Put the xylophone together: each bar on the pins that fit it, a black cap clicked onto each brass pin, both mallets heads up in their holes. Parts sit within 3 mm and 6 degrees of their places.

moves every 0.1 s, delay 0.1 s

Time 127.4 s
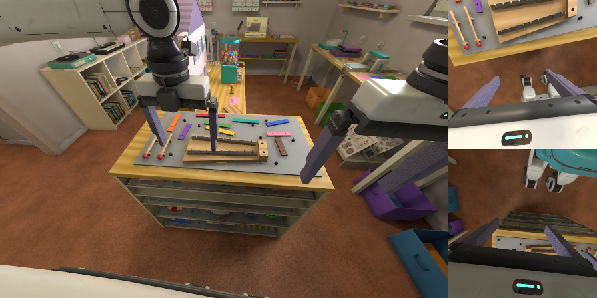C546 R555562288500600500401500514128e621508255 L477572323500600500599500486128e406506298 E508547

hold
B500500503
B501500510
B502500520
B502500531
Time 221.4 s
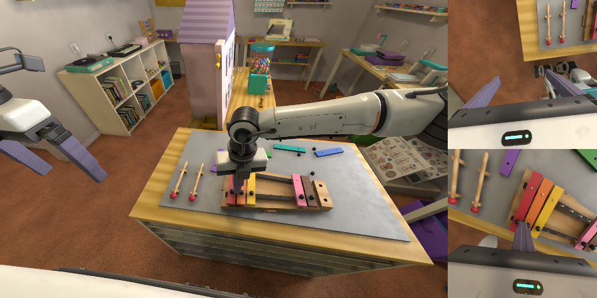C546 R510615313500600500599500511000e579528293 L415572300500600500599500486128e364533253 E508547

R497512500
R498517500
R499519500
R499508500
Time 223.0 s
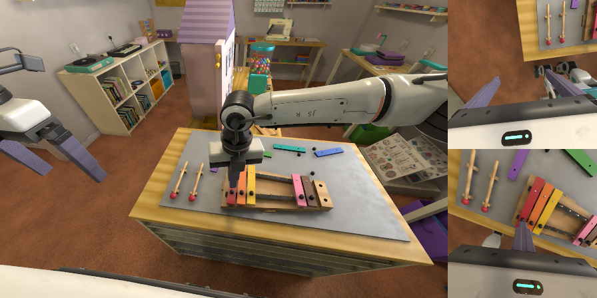C546 R507607313500600500599500511000e578524293 L415572300500600500599500486128e364533253 E508547

hold
B500500504
B500500517
B500500534
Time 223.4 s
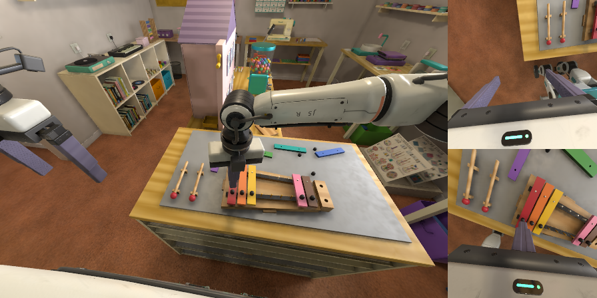C546 R507607313500600500599500511000e578524292 L415572300500600500599500486128e364533254 E508547

R499500500 L499500499 B500500549
L498500499 B500500558
R499500500 B500500563
B500500563
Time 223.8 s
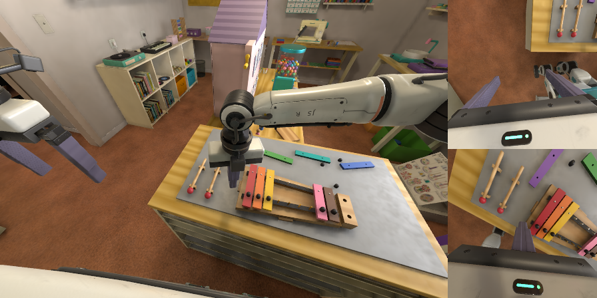C546 R507607313500600500599500511000e578524293 L415572300500600500599500486128e364533253 E508547

B500500557
B500500545
L501500500 B500500530
R501500500 B500500513
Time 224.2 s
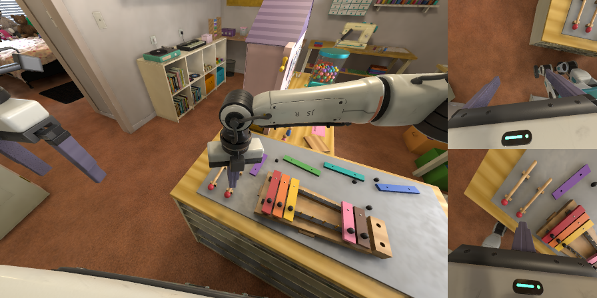C546 R507607313500600500599500511000e578524293 L415572300500600500599500486128e364533253 E508547

R502500500 L502500501
hold
hold
R499500500
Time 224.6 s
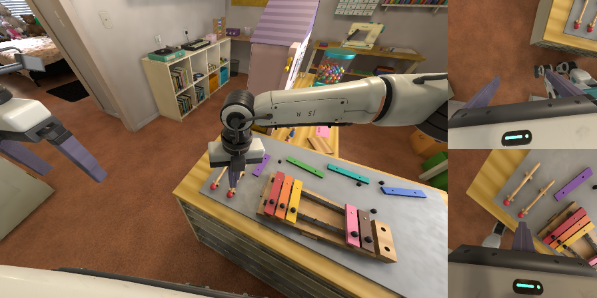C546 R507607313500600500599500511000e578524293 L415572300500600500599500486128e364532253 E508547

hold
hold
hold
E493499
E471497
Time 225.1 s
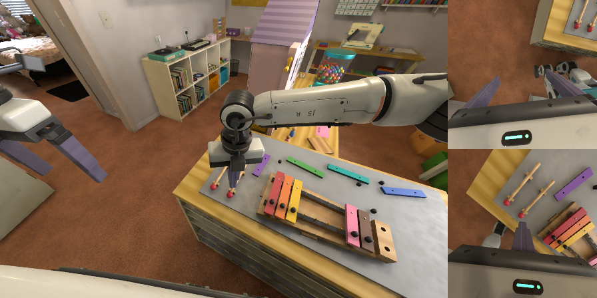C546 R507607313500600500599500511000e578524293 L415572300500600500599500486128e364532253 E508547

E443493
E424491
E425491
E448494
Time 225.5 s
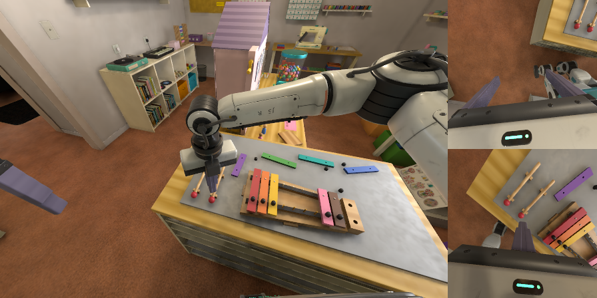C544 R487607312500600500594500535000e561524310 L401573278500600500599500510128e363533220 E494545

hold
hold
hold
hold
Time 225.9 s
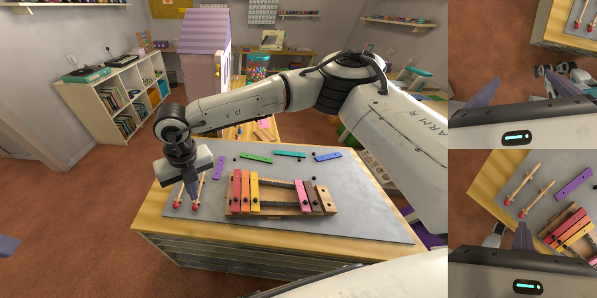C544 R477607310500600500588500547000e550525317 L396573264500600500597500523128e365533201 E486544

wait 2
R505497505500498500540
R511494511500496500540
R520494520500493500540
R528496529500490500540
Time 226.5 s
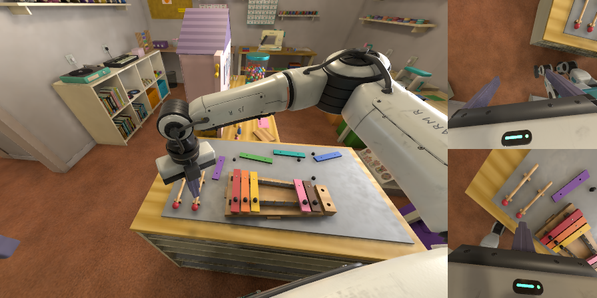C544 R479606312500600500587500550000e553524317 L396573264500600500597500524128e366533201 E486544

R534498534500489500527
R536499536500488500500
R536500536500488500500
R536500536500488500500
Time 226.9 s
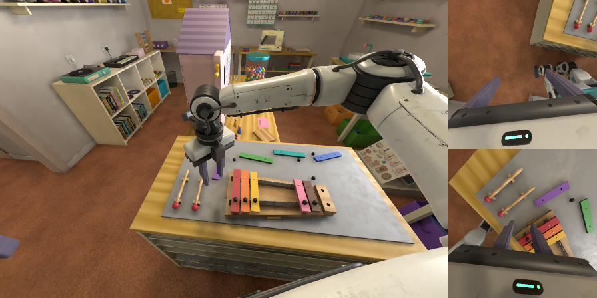C544 R493605326500600500577500564046e567525317 L396573264500600500597500524128e365533201 E486544

R536500537500488499500
R536500537501489499500
R536500536501489500500
R536501536500488500500
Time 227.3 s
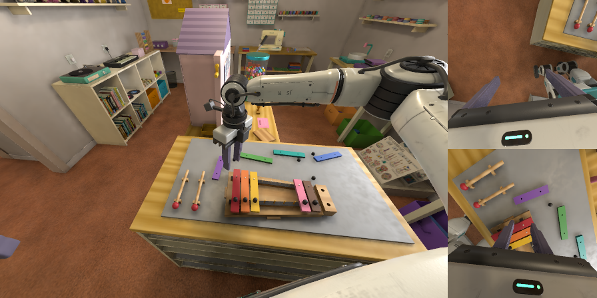C544 R510605343500600500565500576046e579527315 L396573264500600500597500524128e366533201 E486544

R535503536500487500500
R535507536501487500500e510502497
R533515534501487500500e504506500
R530524531501487500500
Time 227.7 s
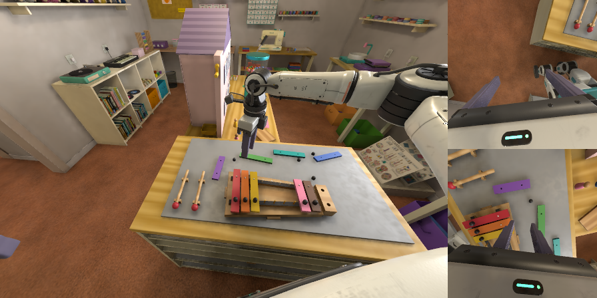C544 R526607359500600499549501587046e585529314 L396573264500600500597500524128e366533201 E486544

R525532525501488500500
R519533519501489499500
R511527512500493499500
R505519506500497500500
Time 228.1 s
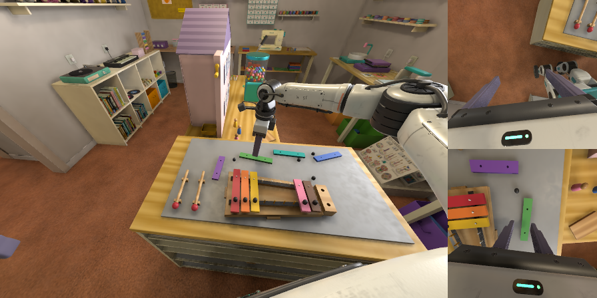C544 R537619370500600500532500595046e585537314 L396573264500600500597500524128e365533201 E486544

R501510502
R500503500501499500500
hold
hold
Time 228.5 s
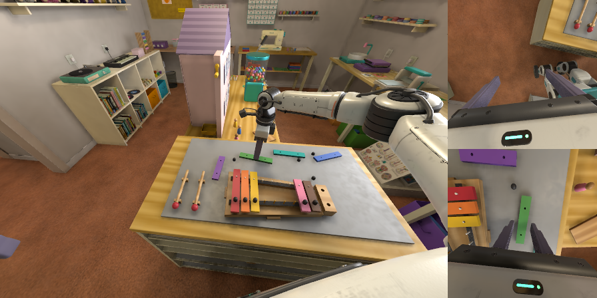C544 R539625372500600500529501596046e584539315 L396573264500600500597500524128e365533201 E486544

R499506501
R499512501500499500500
R499515501
R500514501
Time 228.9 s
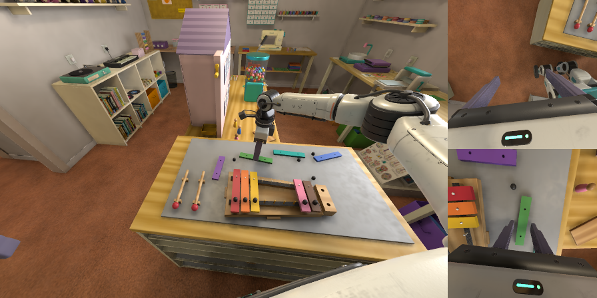C544 R538627372500600500528500596046e583541315 L396573264500600500597500524128e366533201 E486544

R500508500
hold
hold
R500500500500500500460
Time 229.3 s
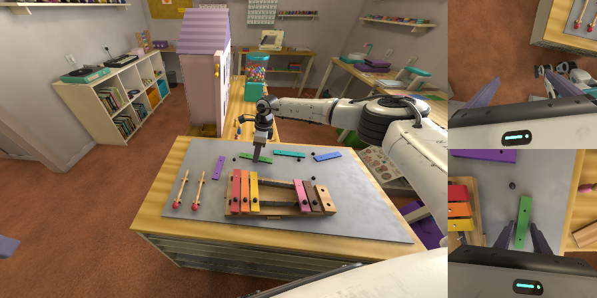C544 R538631372500600500528500596046e583543315 L396573264500600500597500524128e366533201 E486544

R500500500500500500460
R500500500500500500460
hold
R500500500500500500473
hold
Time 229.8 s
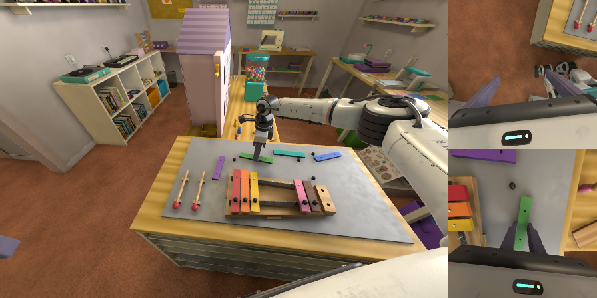C544 R538631372500600500528500596027e583543315 L396573264500600500597500524128e366533201 E486544

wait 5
R500492500
R500485499500501500500
R499481495500507500500
R500480490500513500500
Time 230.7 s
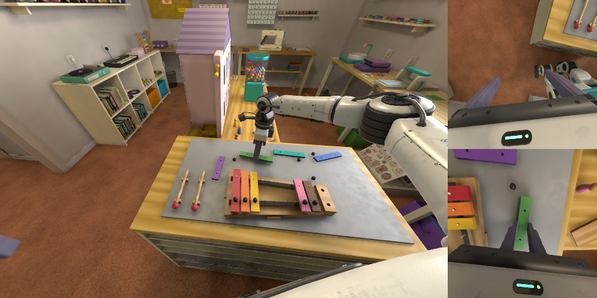C544 R538628372500600500528500596027e583541315 L396573264500600500597500524128e366533201 E486544

R500479487500516500500
R500479487499517500500
R499480485499518500500
R499483483500518500500
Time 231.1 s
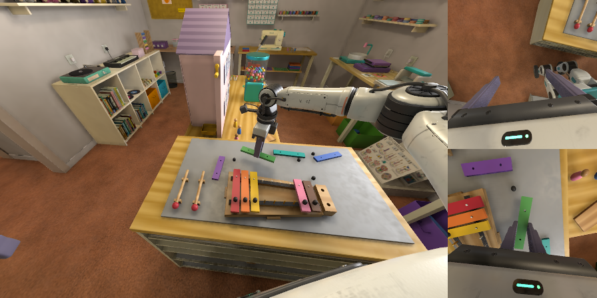C544 R538618367500600500550500587027e588536313 L396573264500600500597500524128e365533201 E486544

R500488481500518500500
R500492479499518500500
R499496476499518500500
R499498475499518500500e512493493
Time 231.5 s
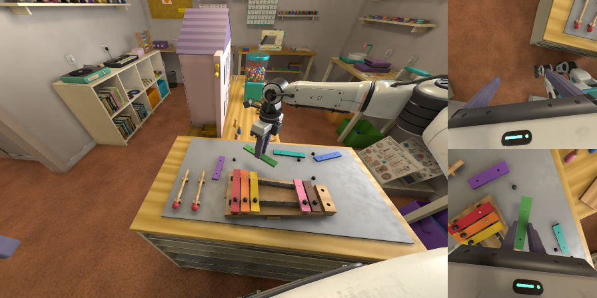C544 R538613358500600500572500570027e594533310 L396573264500600500597500524128e366533201 E486544

R499499474500518500500
R499500474500518500500
R499500474499518500500
R499500474499518500500
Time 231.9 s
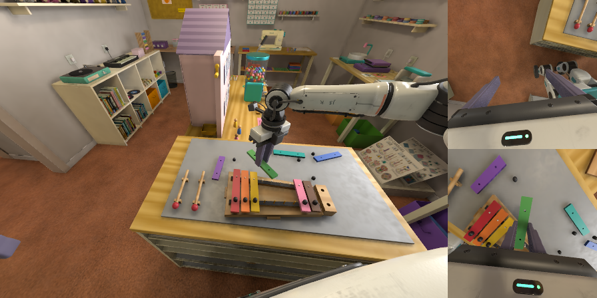C544 R537612347500600501588500547027e600531307 L396573264500600500597500524128e366533201 E486544

R499500474499518500500
R499500474499518500500
R499500474500518500500
R499501475500518500500
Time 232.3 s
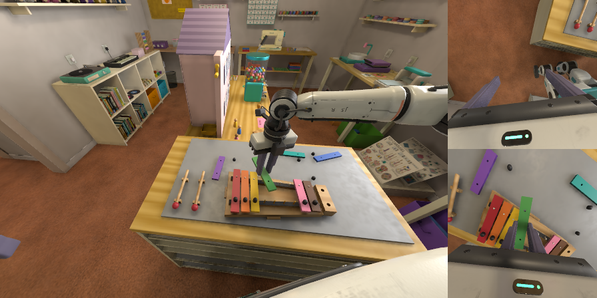C544 R537612335500600500598500521027e604530304 L396573264500600500597500524128e366533201 E486544

R499503477499517500500
R499505480499515500500
R499507486500511500500
R500508493500506500500
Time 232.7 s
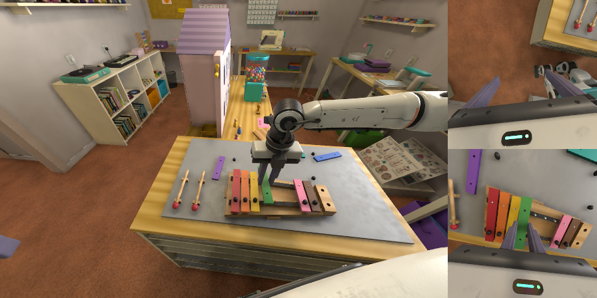C544 R536613325500600500600500495027e606531302 L396573264500600500597500524128e366533201 E486544

R500505497499503500500
R500502499
hold
hold
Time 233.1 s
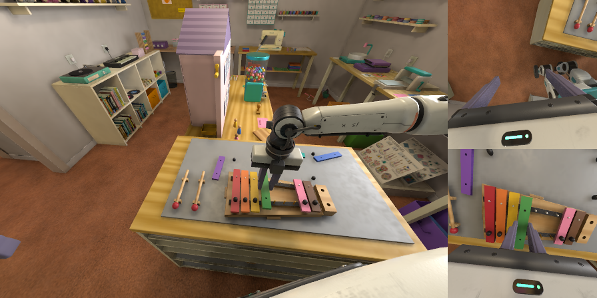C544 R536616323500600499599500489027e607532302 L396573264500600500597500524128e366533201 E486544

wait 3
R500500500501500500500
hold
hold
R500503501e498497501
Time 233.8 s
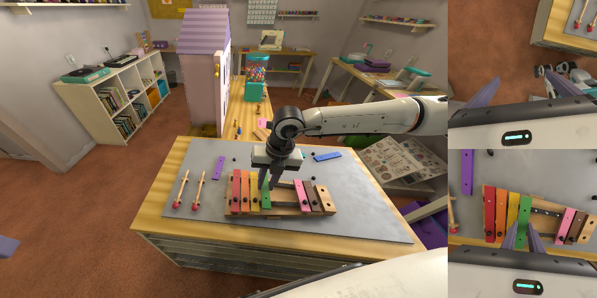C544 R536616323500600500599500489027e607532302 L396573264500600500597500524128e366533201 E486544

R500506502500499500500
R500508502
R500508500
R500508500
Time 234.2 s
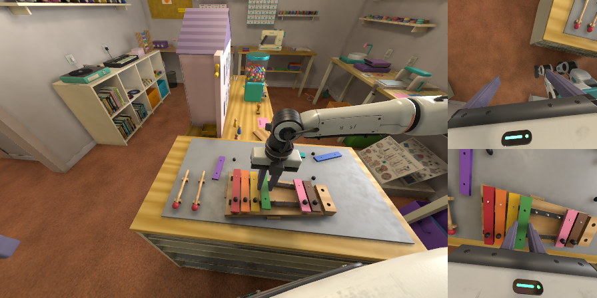C544 R536618323500600500599500490027e606532303 L396573264500600500597500524128e366533201 E486544

R500508500501500500518
R500505501
R500502500500500500500
hold
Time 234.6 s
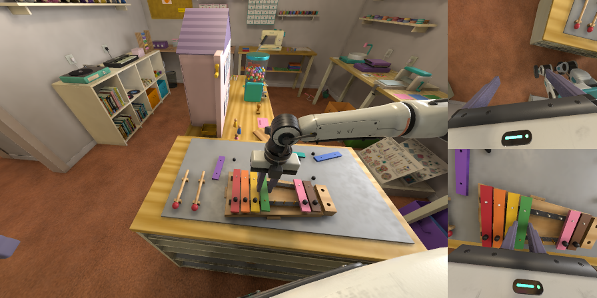C544 R536621323500600501599500490027e606533303 L396573264500600500597500524128e366533201 E486544

hold
hold
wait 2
R501493501500499500500
R502486503500497500500
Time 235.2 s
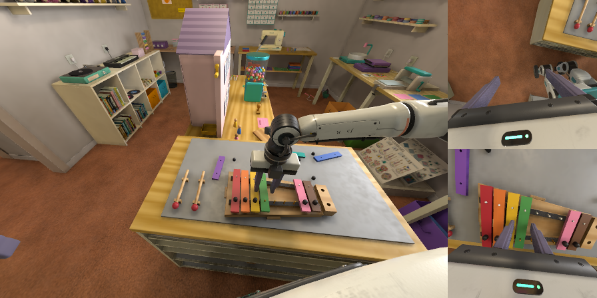C544 R536621323500600501599500490045e606533303 L396573264500600500597500524128e366533201 E486544

R508487510500491500500
R514491518500486500500
R518496522500483500500
R519499525500481500500
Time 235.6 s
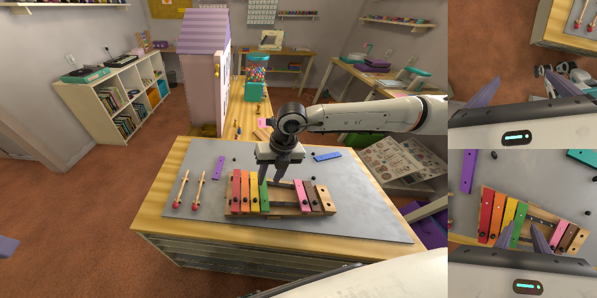C544 R541616329500600501600500506045e608532301 L396573264500600500597500524128e366533201 E486544

R520500525500481500500
R520500525500481499500
R521500526500481499500
R521500526500481500500
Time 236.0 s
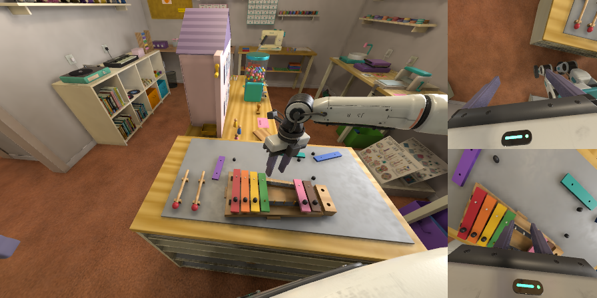C544 R550616340500600500594500535045e610532299 L396573264500600500597500524128e366533201 E486544

R520500526500481500500
R520500526501481500500e499499501
R520500526501481500500e498499502
R520500526501481500500e496499503
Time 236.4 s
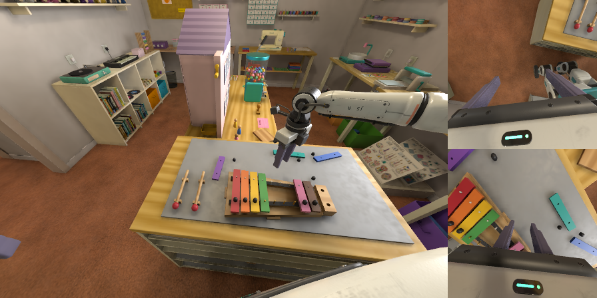C544 R559616352500600500580500560045e611533299 L396573264500600500597500524128e366534201 E486544

R520500526500480500500
R520499526500480499500
R520500526501481499500
R520501525501481500500
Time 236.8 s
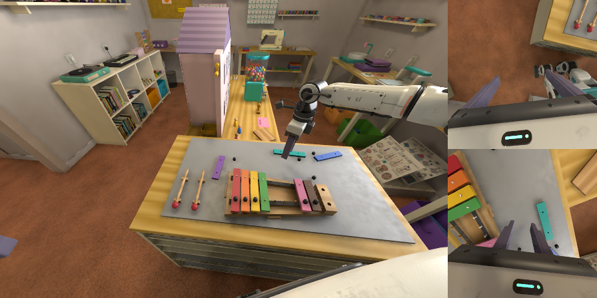C544 R568615364500600500558500581045e608532301 L396572264500600500597500524128e366533201 E486544

R519503525500481500500
R518506523500481500500
R516511520501482500500
R513515516501483499500
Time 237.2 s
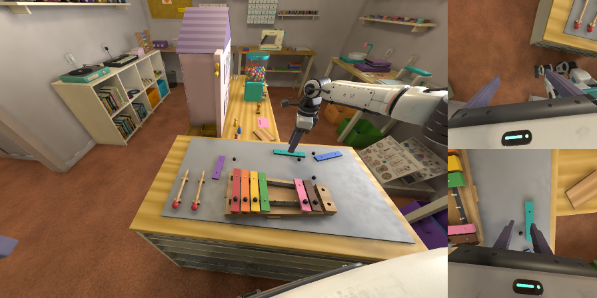C544 R577617374499600499533501594045e603535305 L396572264500600500597500524128e366533201 E486544

R508516511501488499500
R503515506501493500500
R502509502
hold
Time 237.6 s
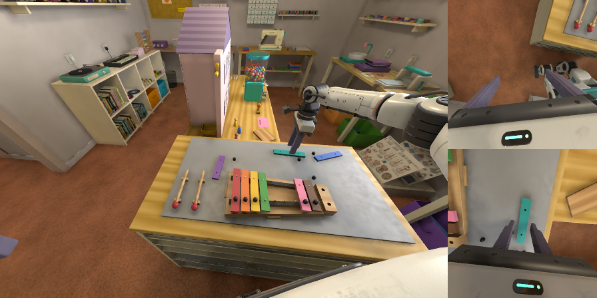C544 R580623378500600500517500599045e600539307 L396572264500600500597500524128e366533201 E486544

hold
hold
R500506501
R501513502
R501515502
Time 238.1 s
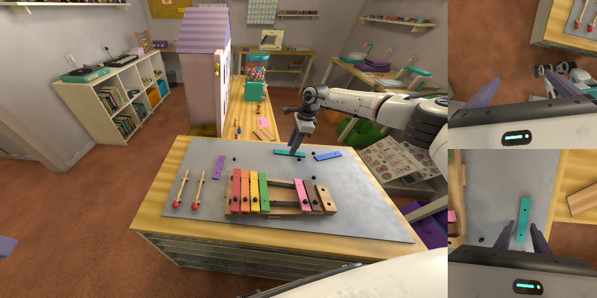C544 R580625378500600500517500598045e599540308 L396572264500600500597500524128e366533201 E486544

R500514501
R500508501
R500502500
hold
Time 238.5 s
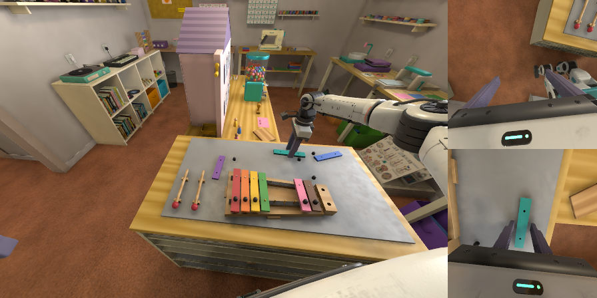C544 R580630379500600500517500598045e597542308 L396572264500600500597500524128e365533201 E486544

R500500500500499500460
R500500500500499500460
R500500500500500500460
R500500500
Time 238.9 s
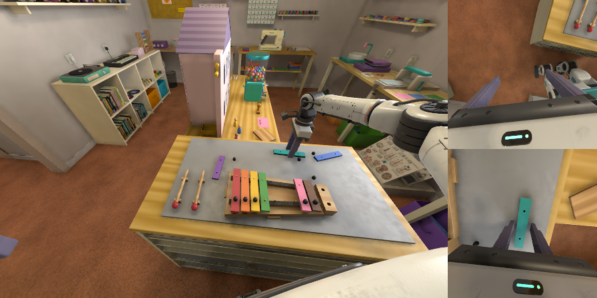C544 R580630379500600500517500599044e598542308 L396572264500600500597500524128e366533201 E486544

R500500500500500500473
hold
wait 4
R500493500
R499485499500502500500
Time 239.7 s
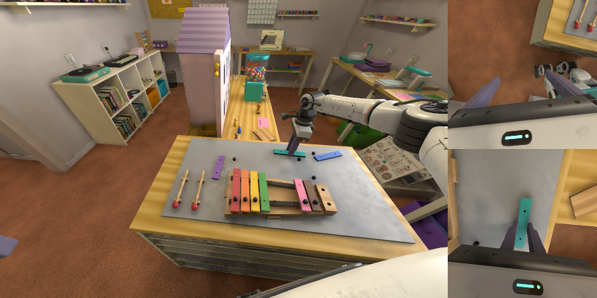C544 R580630379500600500517500599027e598542308 L396572264500600500597500524128e366533201 E486544

R497479495500507500500
R495477491500512500500
R493476487499515500500
R491477485499517500500
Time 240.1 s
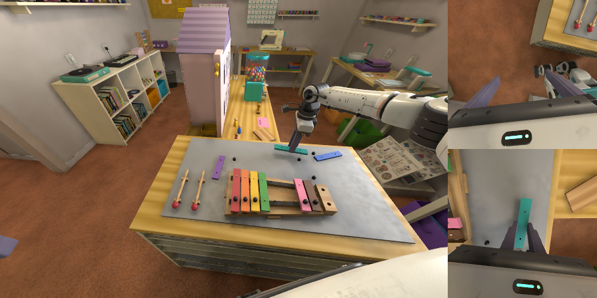C544 R579622377500600501527499596027e601538306 L396572264500600500597500524128e366533201 E486544

R489480483500518500500e512485491
R488484481500518500500
R487489478499518500500
R486495476499518500500
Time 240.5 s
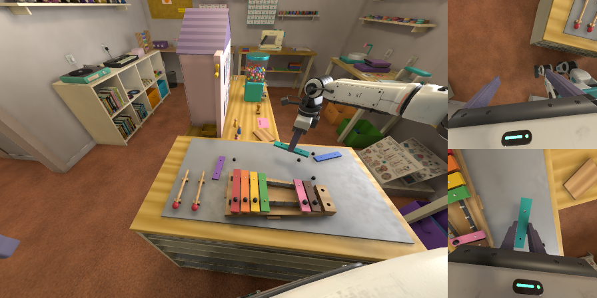C544 R573613368500600501554499584027e607533303 L396573264500600500597500524128e366533201 E486544

R484498475500517501500
R484499474500517501500
R484500474499518500500
R483500474499518500500
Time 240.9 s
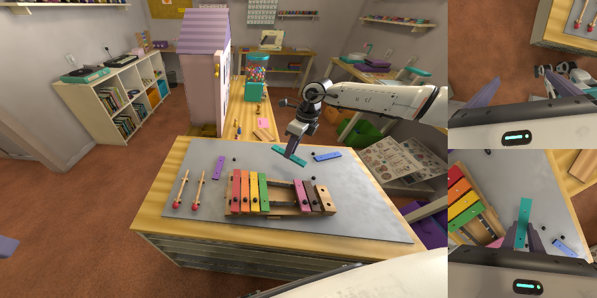C544 R567612358500600501572499569027e612532298 L396573264500600500597500524128e366533201 E486544

R483500474499518500500
R484500474500518501500
R484500474500518501500
R483500473499518500500
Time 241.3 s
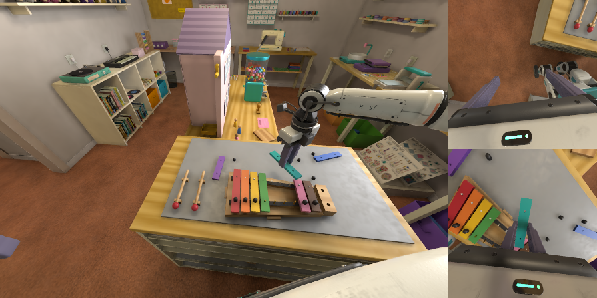C544 R559612345500600501590500543027e614531296 L396573264500600500597500524128e366533201 E486544

R484500473499518500500
R484500474500517500500
R484500474500517500500
R484500474499518500500e498497502
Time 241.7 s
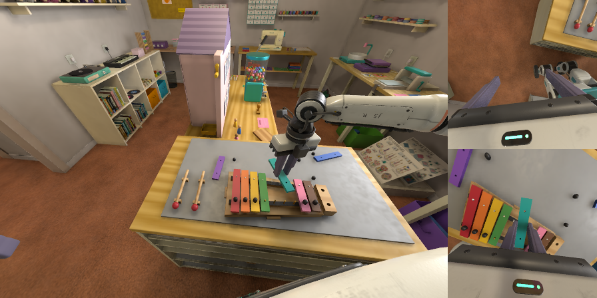C544 R552612335500600501598500521027e615531295 L396573264500600500597500524128e366533201 E486544

R485502476499517501500e496497503
R487505480500515501500e496499503
R492508487500511500500
R496508494499506500500
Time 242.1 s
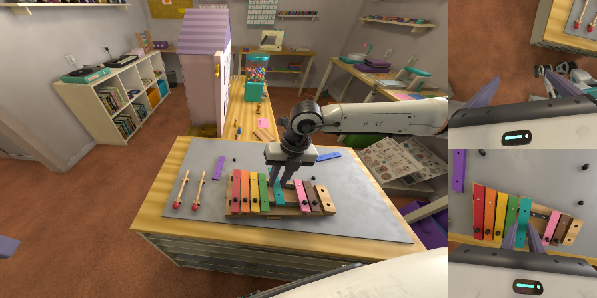C544 R545614323500600501600500493027e614531296 L396573264500600500597500524128e366533201 E486544

R498505497499503500500
hold
hold
hold
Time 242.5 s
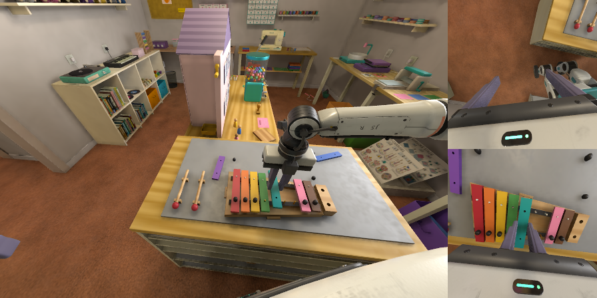C544 R544615322500600500599500489027e613531297 L396573264500600500597500524128e366533201 E486544

R500504500
R500507500
R500508500
R500508500
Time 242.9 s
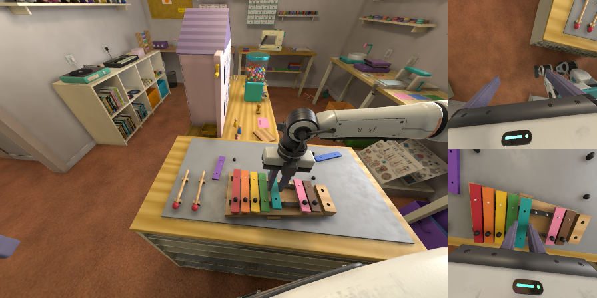C544 R544617322500600500599500489027e613532297 L396573264500600500597500524128e366533201 E486544

R500508500
R500508500501500500518
R500505500
hold
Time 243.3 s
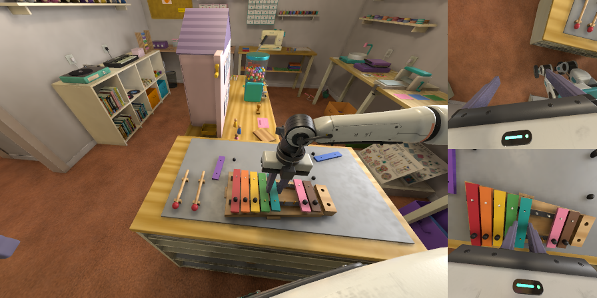C544 R544621322500600500599500489027e612533298 L396573264500600500597500524128e366533201 E486544

hold
hold
hold
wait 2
R501493501
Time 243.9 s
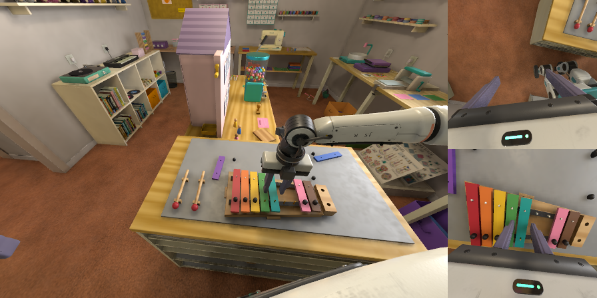C544 R544621322500600501599500489045e612533298 L396573264500600500597500524128e366533201 E486544

R504486503500502500500
R515487509500507500500
R528492517499513500500
R537496523499516500500
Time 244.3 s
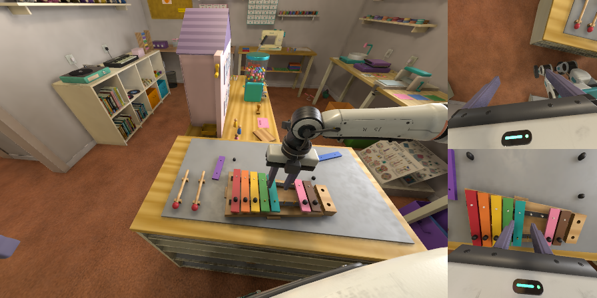C544 R549616325500600501598500481045e615532295 L396573264500600500597500524128e366533201 E486544

R540498526500517500500
R542499527501517500500e512501485
R543500527500517500500e509499488
R542501527500517499500
